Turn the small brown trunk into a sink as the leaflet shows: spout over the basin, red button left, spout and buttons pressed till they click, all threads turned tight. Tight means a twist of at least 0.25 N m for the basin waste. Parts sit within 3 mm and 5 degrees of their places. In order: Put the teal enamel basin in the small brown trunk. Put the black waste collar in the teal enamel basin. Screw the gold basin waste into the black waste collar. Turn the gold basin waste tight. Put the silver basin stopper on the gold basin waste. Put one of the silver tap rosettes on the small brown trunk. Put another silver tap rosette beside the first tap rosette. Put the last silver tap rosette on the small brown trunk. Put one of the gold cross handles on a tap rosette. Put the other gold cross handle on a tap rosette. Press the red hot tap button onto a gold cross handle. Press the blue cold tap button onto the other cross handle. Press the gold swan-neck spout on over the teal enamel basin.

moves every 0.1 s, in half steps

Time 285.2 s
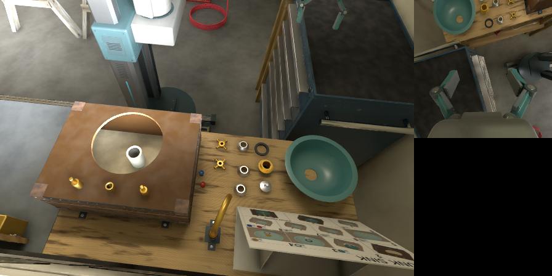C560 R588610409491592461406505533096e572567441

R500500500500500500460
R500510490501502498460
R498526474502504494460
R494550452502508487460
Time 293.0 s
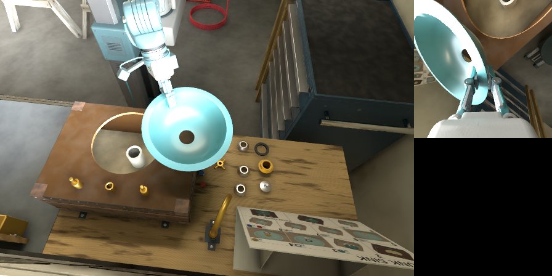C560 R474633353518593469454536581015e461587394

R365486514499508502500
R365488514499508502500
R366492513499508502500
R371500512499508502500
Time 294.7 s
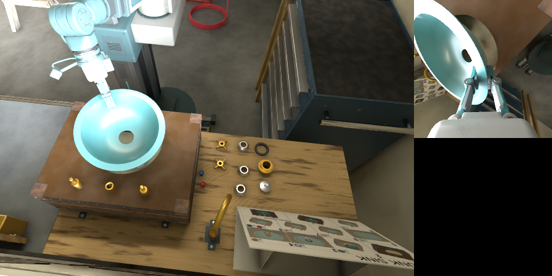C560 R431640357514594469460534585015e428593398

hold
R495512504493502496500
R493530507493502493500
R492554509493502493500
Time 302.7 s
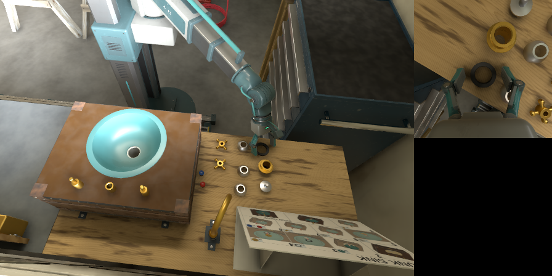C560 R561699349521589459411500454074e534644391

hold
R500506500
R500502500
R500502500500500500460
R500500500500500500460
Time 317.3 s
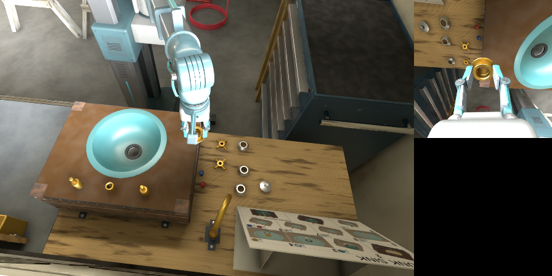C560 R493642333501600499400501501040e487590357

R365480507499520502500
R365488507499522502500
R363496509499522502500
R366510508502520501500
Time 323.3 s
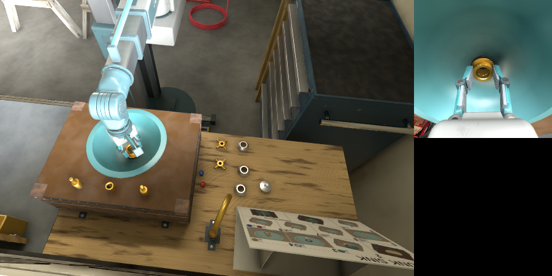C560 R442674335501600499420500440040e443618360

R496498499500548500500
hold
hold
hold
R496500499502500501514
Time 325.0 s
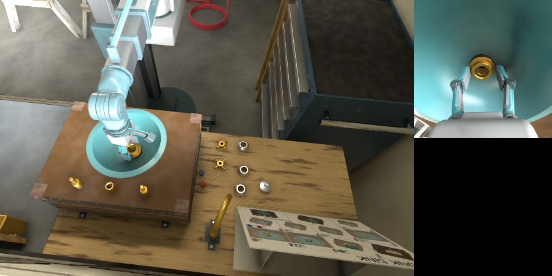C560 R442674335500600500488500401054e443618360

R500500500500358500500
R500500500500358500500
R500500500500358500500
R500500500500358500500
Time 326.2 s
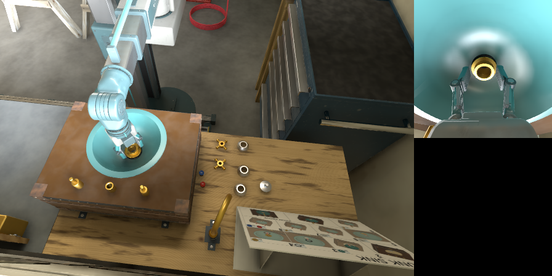C560 R442674335500600500568500573054e443618360

R500500500500358500500
R500500500500358500500
R501500498500358500500
R500500500500358500500
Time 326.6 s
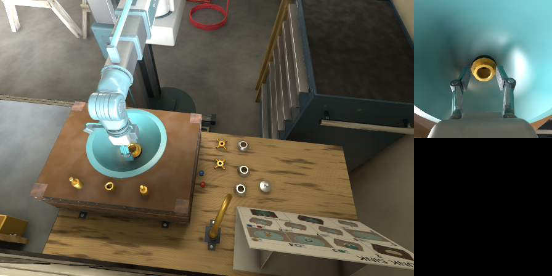C560 R442674335500600500491500600054e443618360

R500500500500358500500
R500500500500366500500
R500500500500404500500
hold
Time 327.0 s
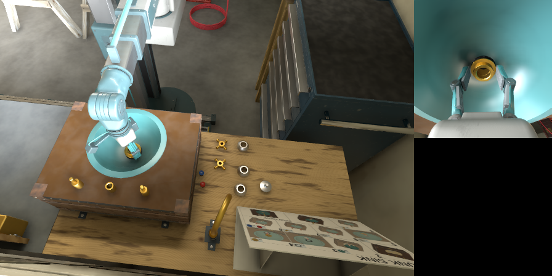C560 R442674335500600500429500570054e443618359

hold
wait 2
R500500500500500500460
R500500500500500500460
R500500500500500500460
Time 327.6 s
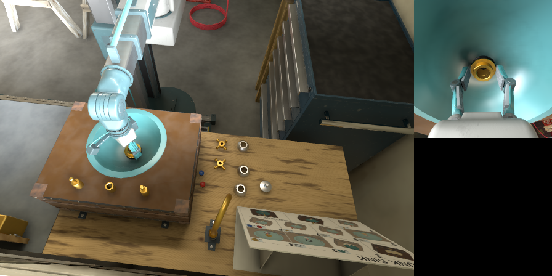C560 R442674335500600500426500568054e443618359

hold
R500500500500500500460
R501500498498500499490
R501500498498508499490
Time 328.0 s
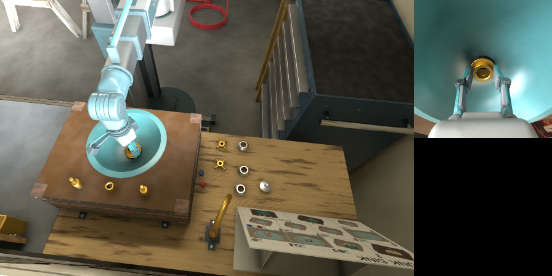C560 R442674335500600500426500568041e443618360

R501500498500546500490
R501500498500592500500
R501500498500626500500
R501500498500638500500
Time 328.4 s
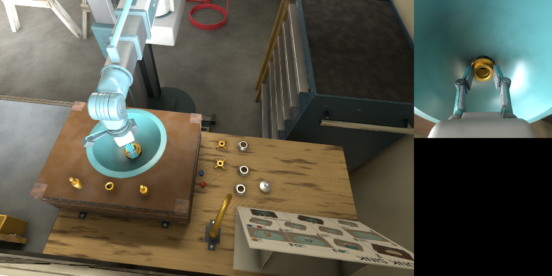C560 R441674335500600500460500592041e443618360

R502500497500642500500
R502500497500644500500
R502500497498644499500
R503500495498644499500
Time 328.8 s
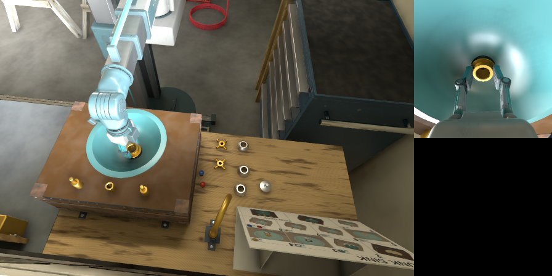C560 R442675335500600500541500591041e443618360

R502500494498642499500
R502500494498644499500
R501500491498644499500
R501500491498644499500
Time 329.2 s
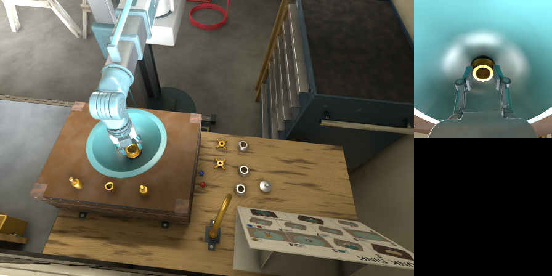C560 R442675336500600500595500531041e443618360

R500500490498644499500
R498500492498644499500
R498500492497644501500
R497500491497642501500
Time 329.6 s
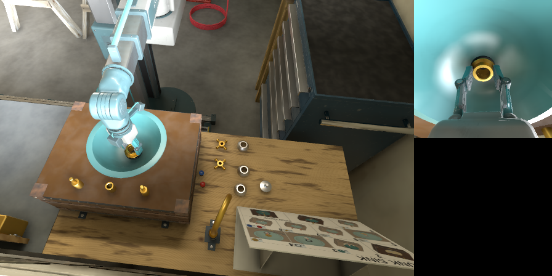C560 R442675336500600500587500450041e443618360

R496500492499642502500
R496500492499644502500
R495500494499644502500
R495500494499644502500
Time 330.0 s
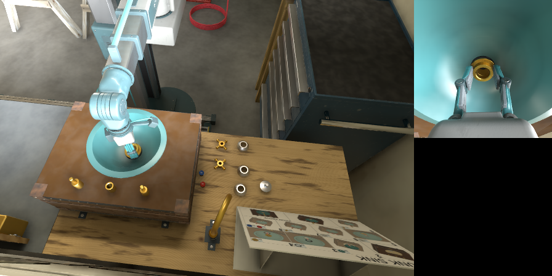C560 R443675335501600500521500402041e443618360

R493500496499644502500
R493500496500644500500
R493500496500644500500
R494500498500636500500
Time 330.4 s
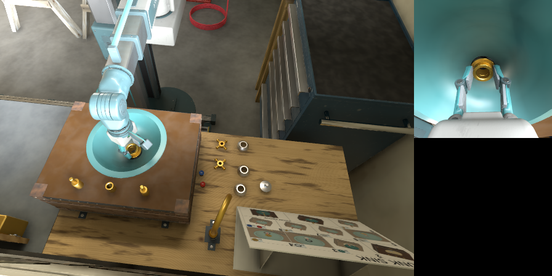C560 R443675335501600499442500419041e443618360

R494500498502598501500
hold
hold
hold
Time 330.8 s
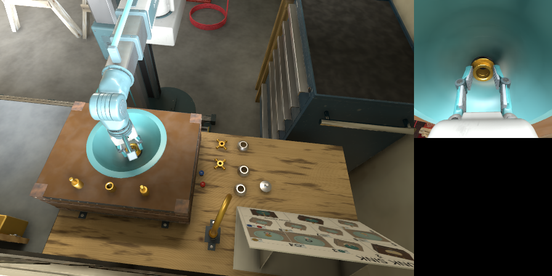C560 R442675335500600499413500450041e443618360

R496498499500502500500
hold
hold
R496498499500500500512
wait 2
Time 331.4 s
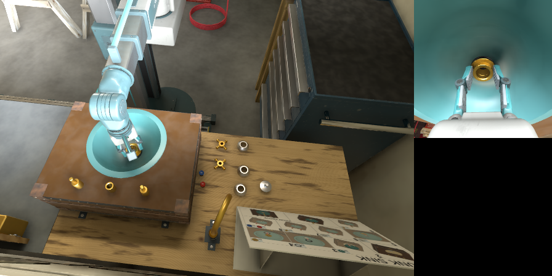C560 R442675335500600499413500451041e443618360

hold
hold
hold
R500500500500476500500
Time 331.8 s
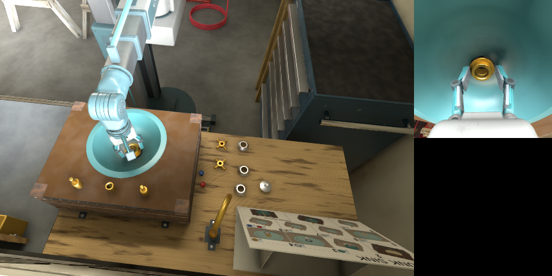C560 R442675334500600499413500451053e443618360

R500500500500430500500
R500500500500390500500
R500500500499366502500
R500500500499360502500
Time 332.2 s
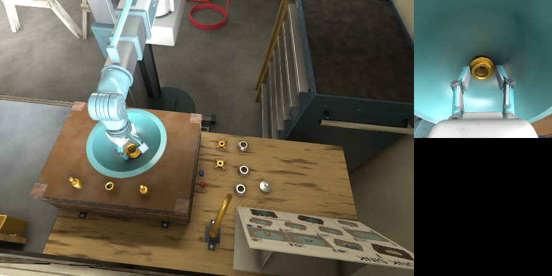C560 R442675334500600499449500414053e443618360

R500500500499358502500
R500500500500358500500
R500500500500358500500
R500500500500358500500
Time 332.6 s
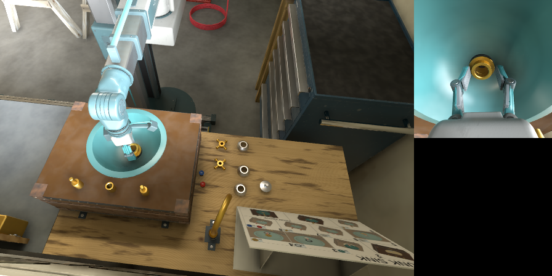C560 R442675334500600499530499405053e443618360

R500500500500358500500
R500500500499358502500
R500500500499358502500
R500500500499358502500
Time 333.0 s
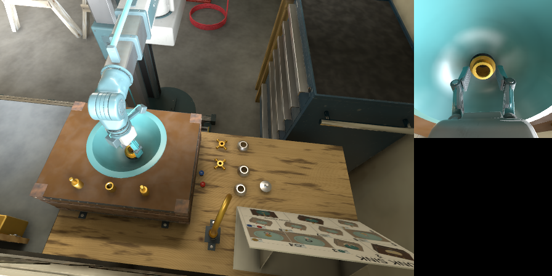C560 R442675334500600499591499458053e443618360

R500500500502358501500
R500500500502358501500
R500500500500358500500
R500500500500358500500
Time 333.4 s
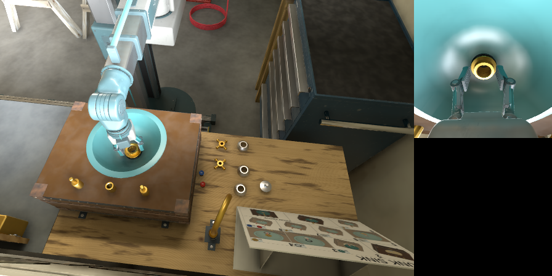C560 R442675334500600500592500540053e443618359

R500500500499358502500
R500500500499358502500
R502500501499358502500
R500500500500358500500
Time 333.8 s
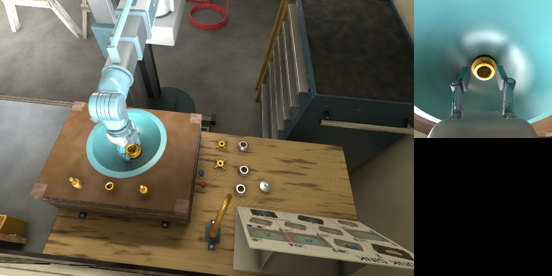C560 R442675335500600499532501595053e443618360

R500500500500358500500
R500500500500358500500
R500500500500358500500
R500500500500384500500
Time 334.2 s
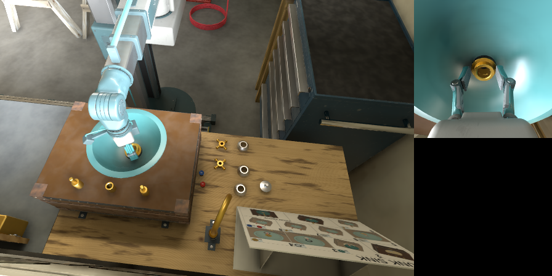C560 R442675335500600499451501587053e443618360

R500500500500428500500
hold
hold
hold
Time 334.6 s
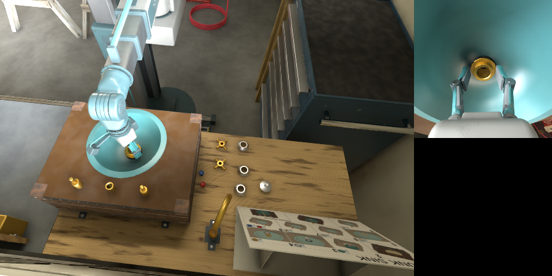C560 R442675335500600500426501568053e443618360

hold
R500500500500500500460
R500500500500500500460
R500500500500500500460
R500500500500500500460
R500500500500500500460
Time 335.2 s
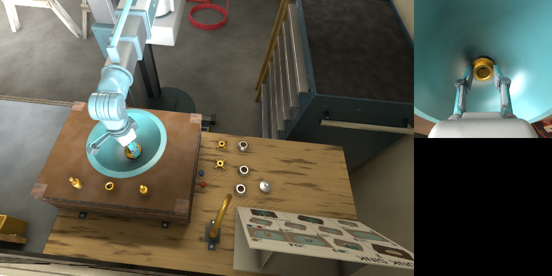C560 R442675335500600500426500568041e443618360

R501500498500500500490
R501500498500526500490
R501502498500570500490
R501502498500610500500
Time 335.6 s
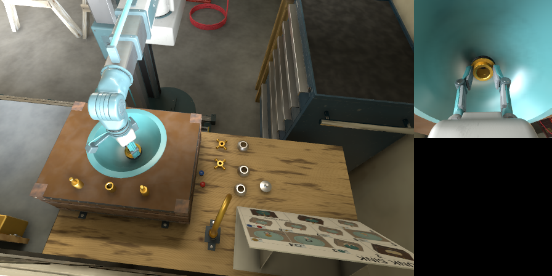C560 R442675335500600500436500577041e443618360

R501502498500634500500
R501502498500642500500
R502502497500644500500
R502502497500644500500
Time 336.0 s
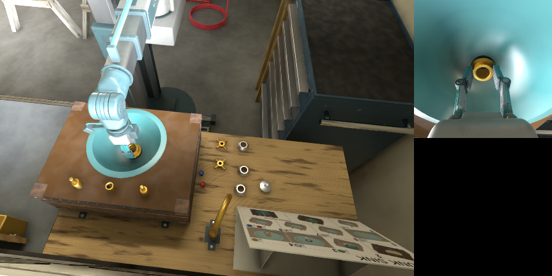C560 R442675335500600500510500599041e443618360

R503502495500644500500
R502502494498644499500
R502502494498642499500
R499500494498642499500
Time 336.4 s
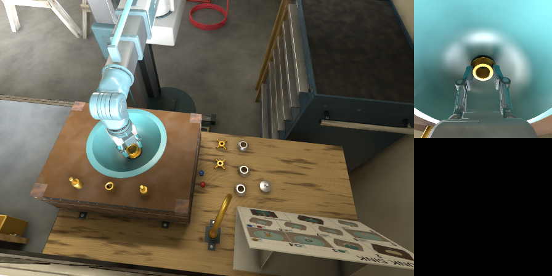C560 R442675335500600500581500559040e443618360

R499500494498644499500
R499500494498644499500
R499500494498644499500
R499500494498644499500
